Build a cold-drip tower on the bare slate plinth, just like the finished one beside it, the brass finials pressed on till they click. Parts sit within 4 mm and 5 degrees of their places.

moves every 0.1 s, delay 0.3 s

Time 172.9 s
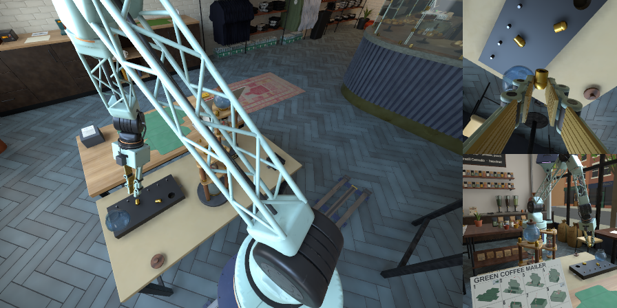C549 R389673348476589462590506457022e446490347

R536459512483504510500
R541465515482504511500
R545471515482504511500
R547477516482504511500
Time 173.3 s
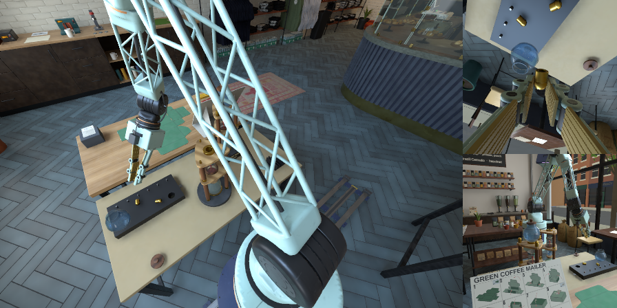C549 R400653351460576448585510449022e466482355

R549481516483504511500
R550484517484504511500
R552485517483503511500
R552485517483503510500
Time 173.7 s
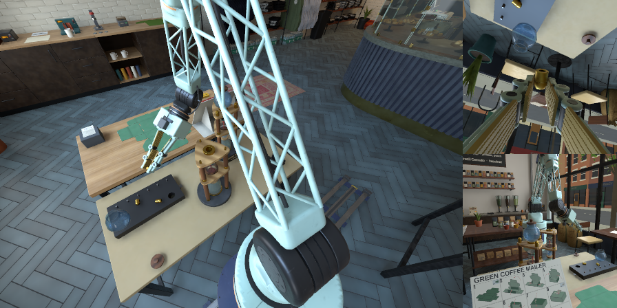C549 R420642358445556438580511440022e485485371

R552486518484503510500
R552485517485503511500
R552485517485503511500
R552485517485503510500
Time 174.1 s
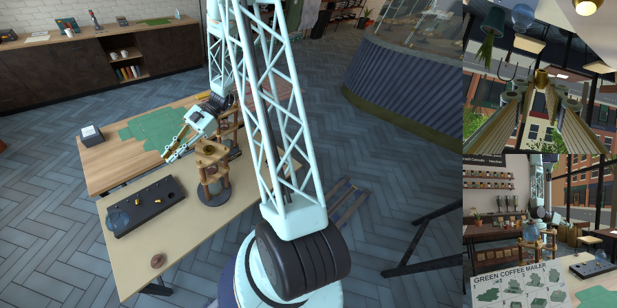C549 R441635365434533433574509433022e505494388

R552486517486502509500
R552487518487502509500
R553488518488502509500
R554491518489502509500
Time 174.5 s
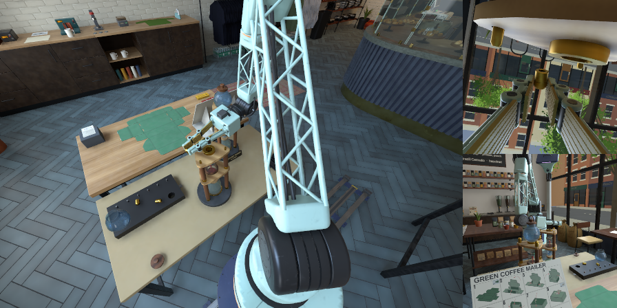C549 R463629372427511433568505427022e527505399

R553497517490501508500
R546505515492501506500
R539513513494500504500
R525518508
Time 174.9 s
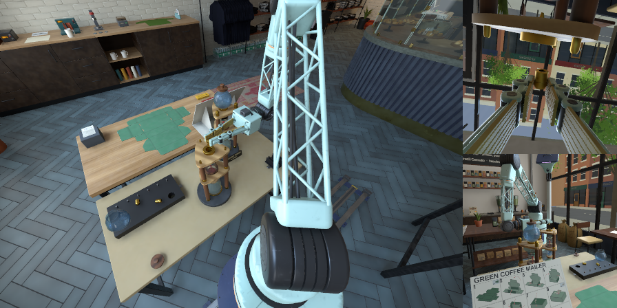C549 R485625380423494436564502423022e547515406

R512520504
R503513501500499501500
hold
hold
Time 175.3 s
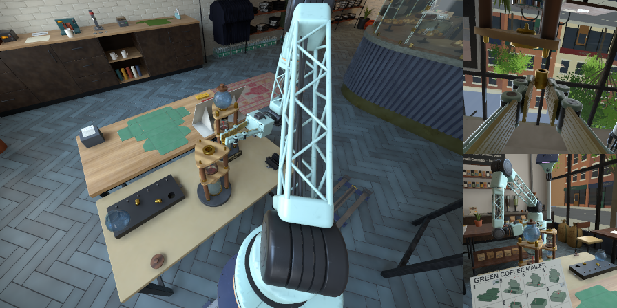C549 R497631384424488437564500423022e557526411

R500500499
hold
R500501500
R499502499500500499500
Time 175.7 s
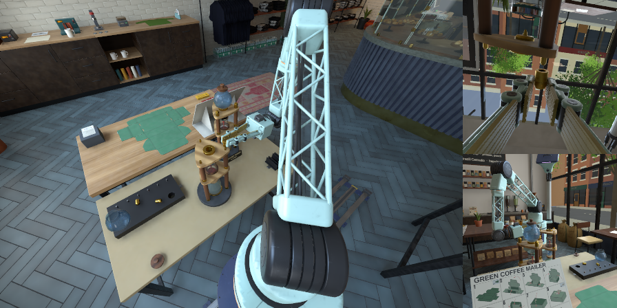C549 R497633384424488436564500423022e557528412

R499503499
R500504500
R500505501
R500505500
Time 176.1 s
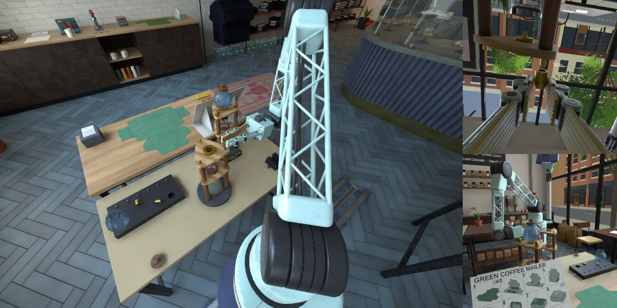C549 R497633383424488436564500423022e557528412

R500505499
R500505500
R500505500
R500505500
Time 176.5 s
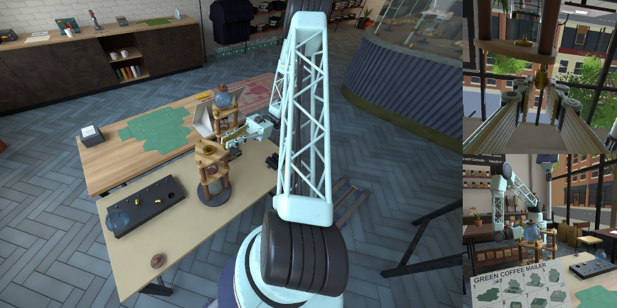C549 R497635383424488436564500423022e557530413

R500505500
R500505500
R500505500
R500505500
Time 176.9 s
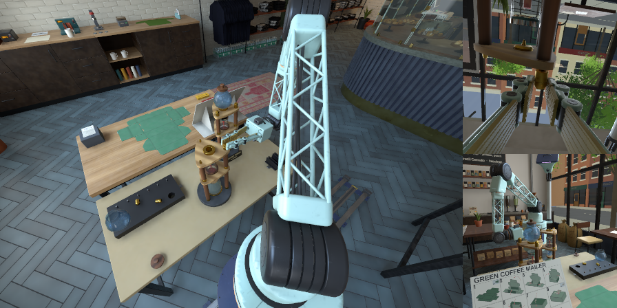C549 R497638383424488436564500423022e558532414

hold
R500500500
hold
hold
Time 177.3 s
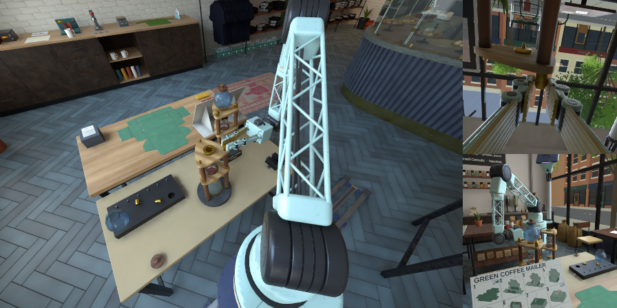C549 R497639383424487437564500423022e558534415

hold
hold
hold
R500501501
R500502500
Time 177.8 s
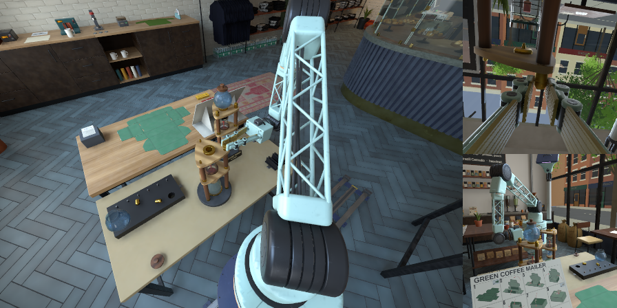C549 R497638383424488436564500423022e558533414

R500503500
R500504500
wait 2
R500504501
R500505501
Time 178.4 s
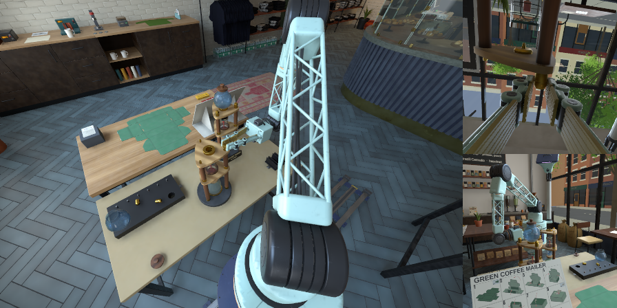C549 R497639383424487437564500423022e558534415

hold
R500504500
hold
hold
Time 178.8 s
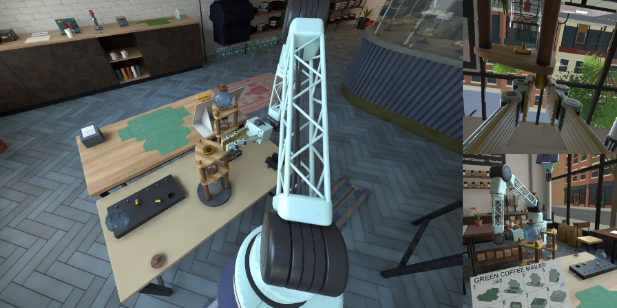C549 R497639384424487437564500423022e558534415

R500502500
R500501500500500499516
hold
hold
R500500500
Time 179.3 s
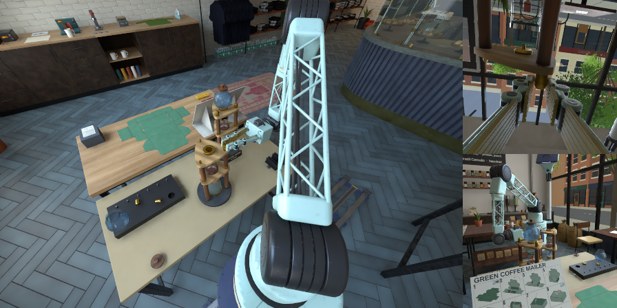C549 R497639383424487437564500423022e558534415

R500498500
R500490500
R500482500501500500500
R498473499504498499500
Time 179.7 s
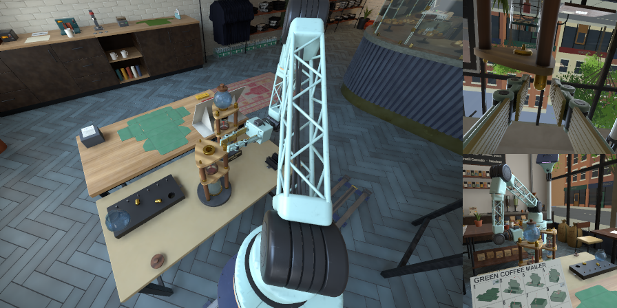C549 R497639383424487437564499423038e558534415

R494470498507496498500
R484474496511494497500
R475483494514492497500
R471491493515490497500
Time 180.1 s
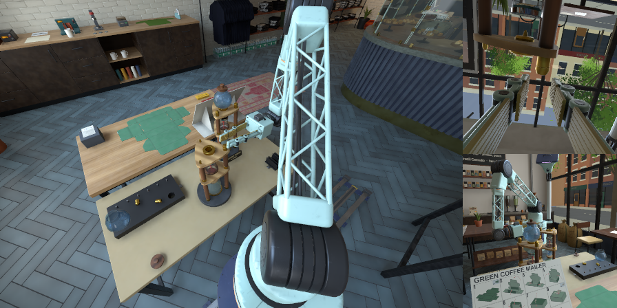C549 R496629383425492434566502425038e555521409

R472497492516490497500
R474501493517491496500
R475503494517492496503
R476504494517492496503
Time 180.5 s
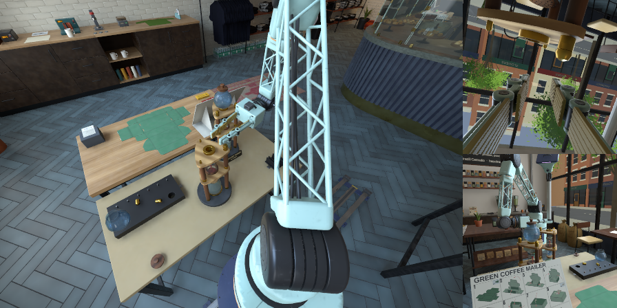C549 R485624380435511425576514436038e539505400

R477505494517491496503
R478505494518491496503
R479506495518492496500
R480506495518492496500
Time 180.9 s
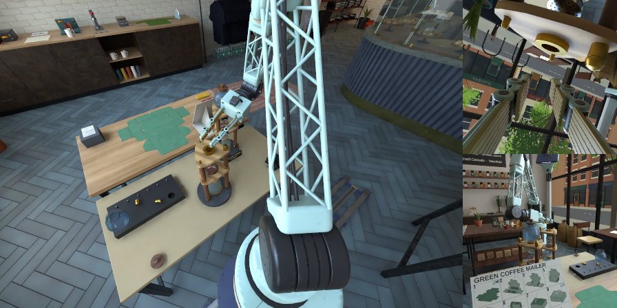C549 R474626378446533422584524452038e524493390

R480506496518492495500
R480506495518492495500
R480506495518492496500
R480506495518491496500
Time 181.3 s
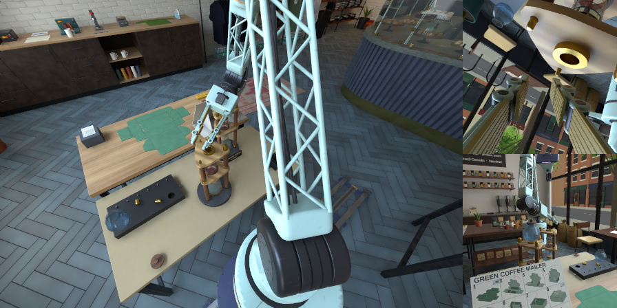C549 R466629375458554427591529470041e513482377

R480506496518491496500
R479506495518492496500
R480506495518492496500
R479506495518491496500
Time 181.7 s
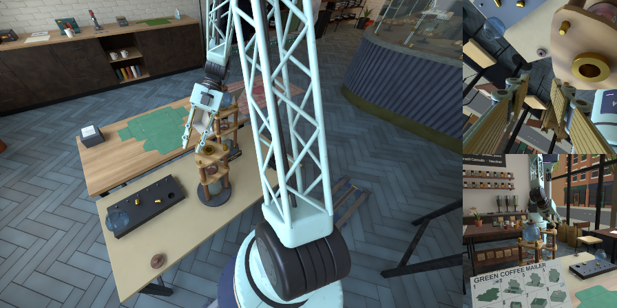C549 R457631373471573438595529489041e503472363

R479506496518491496503
R478507495518492496503
R477507495518492496503
R476507494518491496500
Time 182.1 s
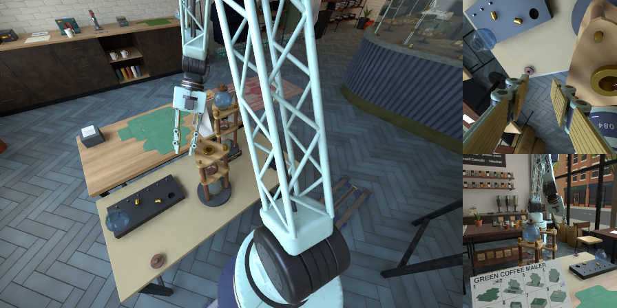C549 R448634371483587455597523509041e494465348

R475507494518491496500
R473508493518491496500
R470509493518492497500
R464511492516492497500
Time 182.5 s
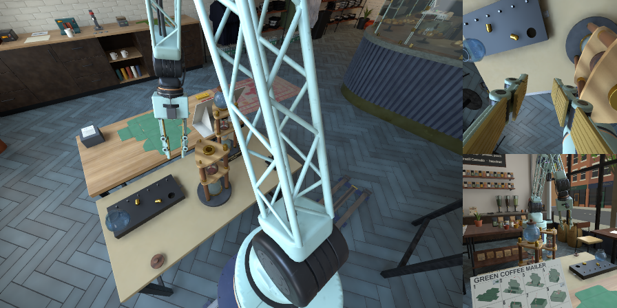C549 R438638369493597476596513526044e486460334

R460512490513493498500
R453514488508496499500
R450516487
R448517487501500501500
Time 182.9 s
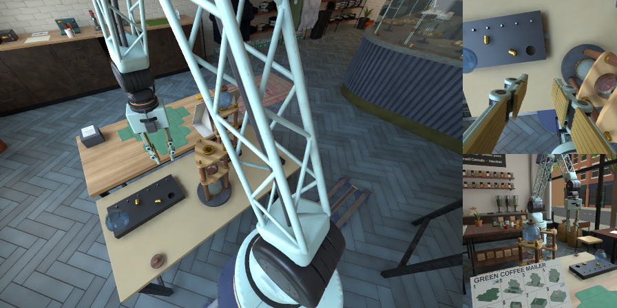C549 R423642366500600497592501539044e473461323

R448519487
R449522487
R451525488
R455532489
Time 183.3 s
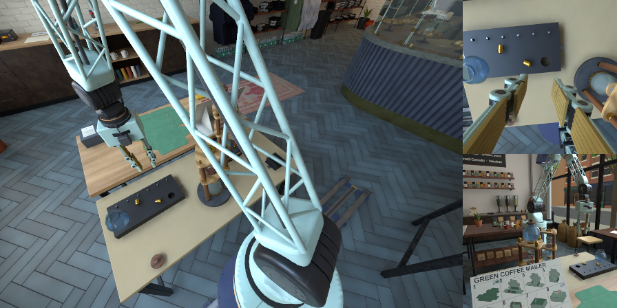C549 R402649360502600501592498540044e457468321

R459537489
R464543491
R470547493
R477551495
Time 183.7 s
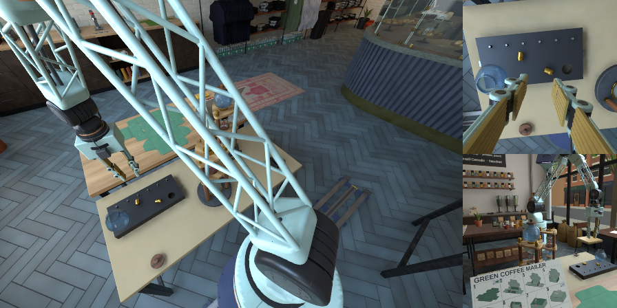C549 R382662355502600501592497540044e439480322

R483554496
R490556498
R495556499
R499553500
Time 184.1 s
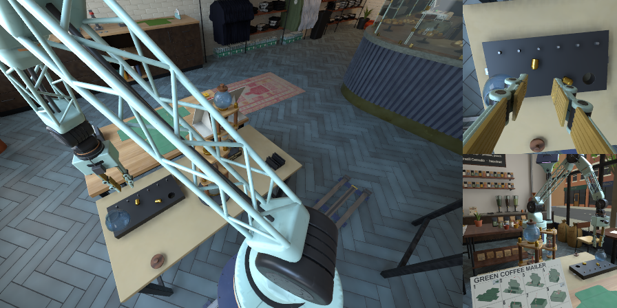C549 R372682352502600500591498540044e424496325

R501548500
R502537501
R502525501
R502512501
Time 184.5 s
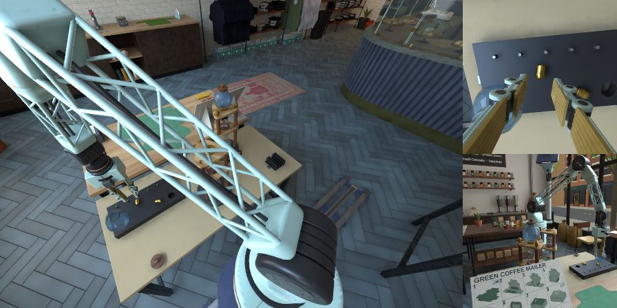C549 R370704352502600500592498540044e413512330

hold
hold
hold
R500506501
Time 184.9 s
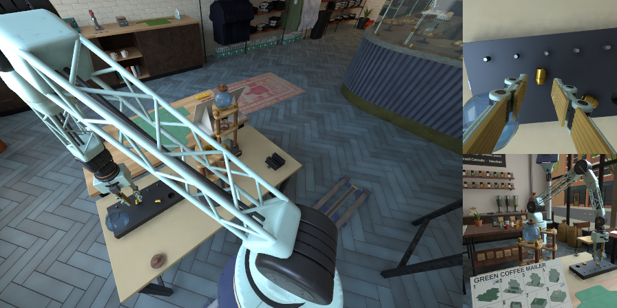C549 R370711352500600500592499540044e410517331

R500512501500499500500
R500518501
R500520501
R500518500
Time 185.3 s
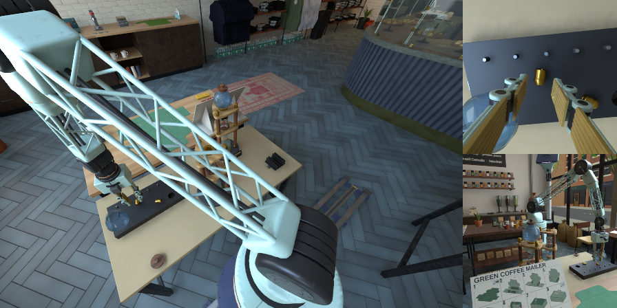C549 R370714352500600500591500541044e409519332

R500513500
R500505500
R500502500
hold
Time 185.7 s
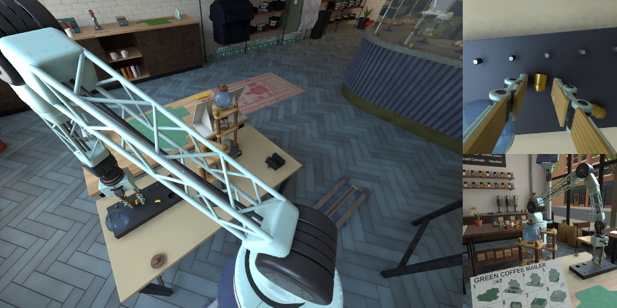C549 R370721353501600500591499541044e406525334

R500500500500500500460
R500500500500500500460
R500500500500500500460
R500500500500500500460
R500500500500500500469
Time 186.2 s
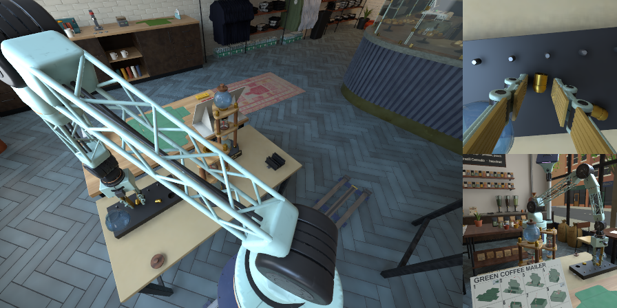C549 R370721353500600500591500541044e406526334

hold
R500498500
R501491500
R503481500
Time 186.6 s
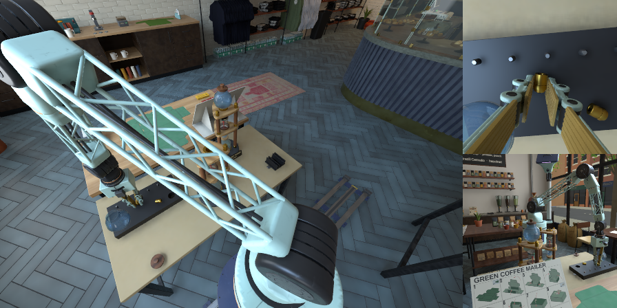C549 R370721353500600500591500541022e406526334

R510469501
R518460502
R526456503
R532456503
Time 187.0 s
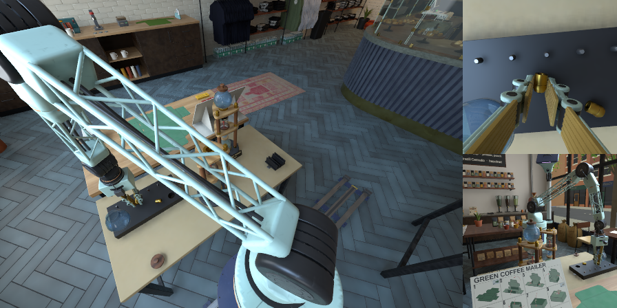C549 R371716353500600501591500541022e410519333

R537458503
R539459504
R541461504
R542462504
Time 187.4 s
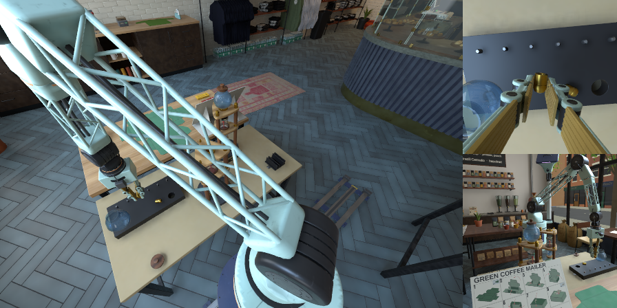C549 R383698354498600501591501541022e423501332

R542463504
R542463504
R542465504
R540466504498499496500
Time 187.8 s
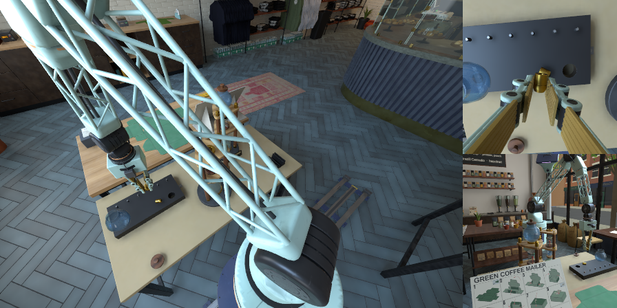C549 R400681355498600501591501541022e440485331

R534471503495496491500
R528476502491493486500
R522482503490491484500
R520484502489490483500
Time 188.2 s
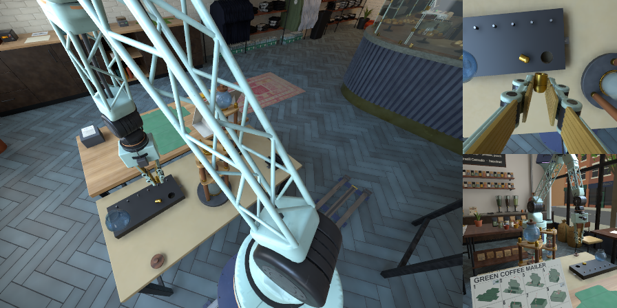C549 R417666357500600500591500542022e455473329

R518486502490490484500
R517486502490491484500
R517487501490491484500
R515488501489490484500
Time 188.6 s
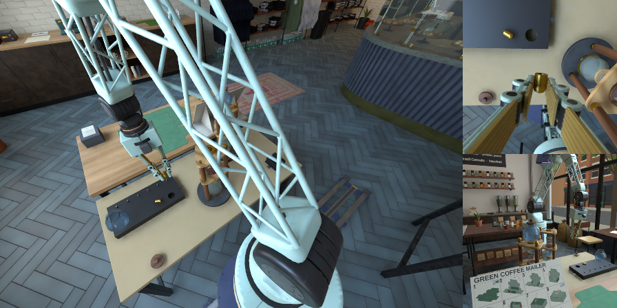C549 R427658358520597487583490554022e455474332

R514488501489490484500
R514488501490490484500
R515489501490490484500
R515489501490490484500
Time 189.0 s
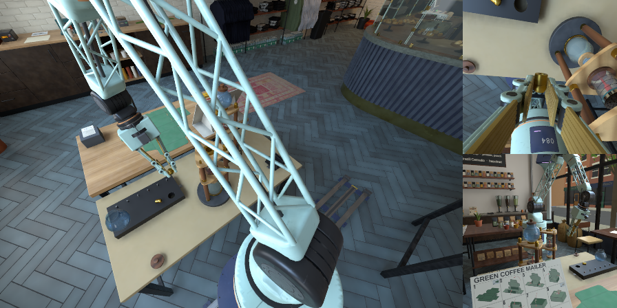C549 R433652358541588478572483567022e449481337

R514489502490490483500
R514488501490491483500
R514489501490490483500
R515489501489490484500
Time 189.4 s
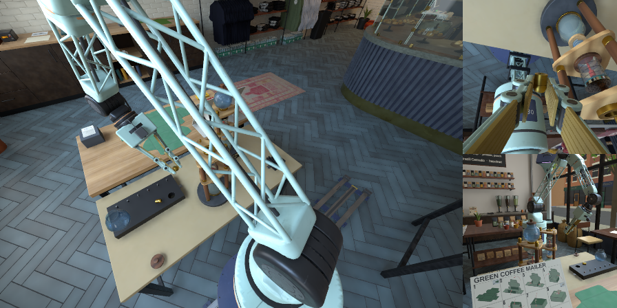C549 R440647359561575473559480579022e441489340

R515489501489490484500
R515488502490490484500
R516487502490490484500
R516488502490490484500
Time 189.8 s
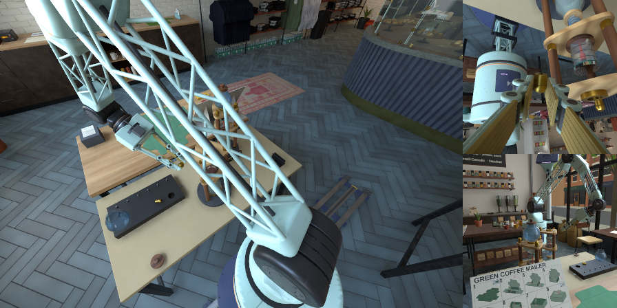C549 R446642360578556473543482588022e433498343

R517487502490490484500
R519487501490490484500
R522488502490490484500
R523490502491490485500
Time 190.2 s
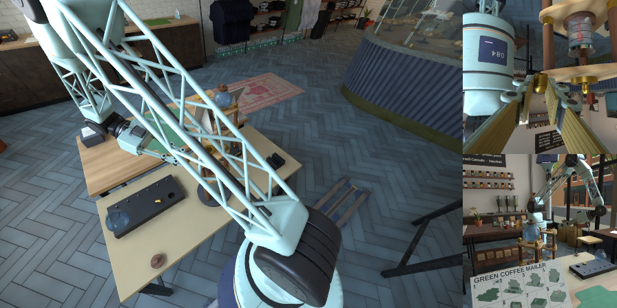C549 R453637360591536478528488595022e426507344

R518497502493492488500
R512503501495495492500
R505505501497497496500
hold
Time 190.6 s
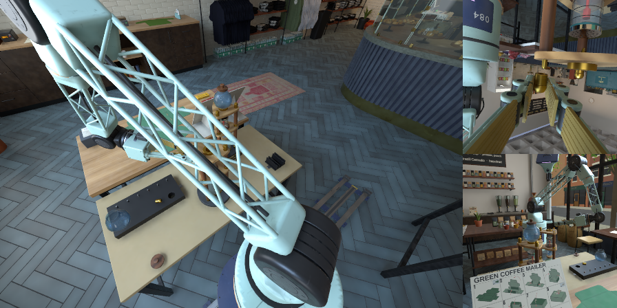C549 R462632361598514487514497599022e420514344

R500500500500500500500
hold
hold
R500501499
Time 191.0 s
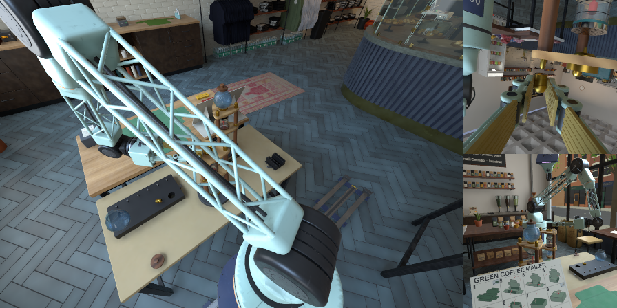C549 R464633361599508490510500600022e418517345

R499502500
R499503500
R499504500
R500505500
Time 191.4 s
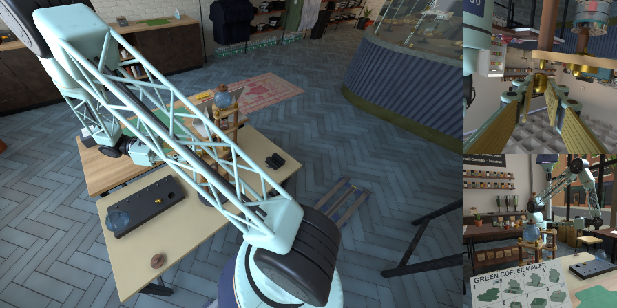C549 R464634361599508490510500599022e418518345

R500505500
R500505500
R500505500
R500505500
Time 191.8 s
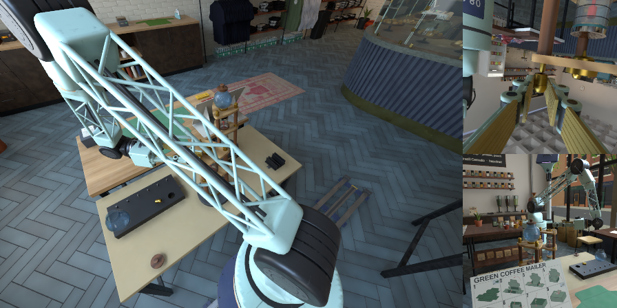C549 R464636361599508490510500599022e417519346

R500505500
R500505500
R500505500
R500505500
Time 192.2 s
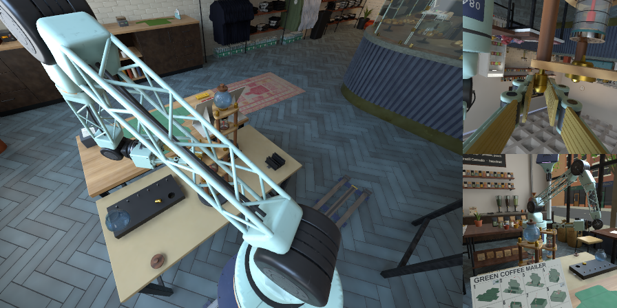C549 R464638361599508490510500599022e416521346

R500504500
R500500500
hold
hold
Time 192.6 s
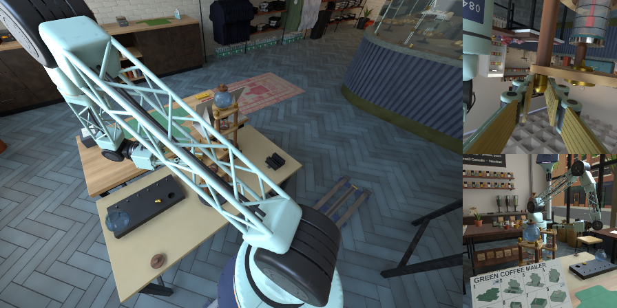C549 R464639361599508490510500599022e415523347

hold
hold
hold
R499501500
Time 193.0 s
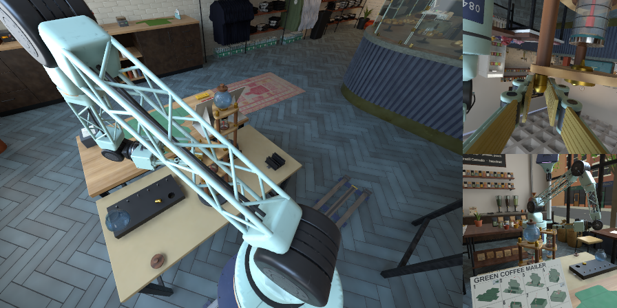C549 R464639361599508490510500599022e416522347

R499502500
R500503500
R500504500
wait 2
R500501500
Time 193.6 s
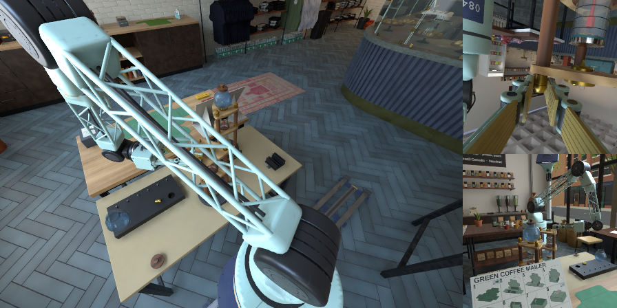C549 R464639361599507490510500599022e415523347

R500500500500500501516
hold
hold
R500499500
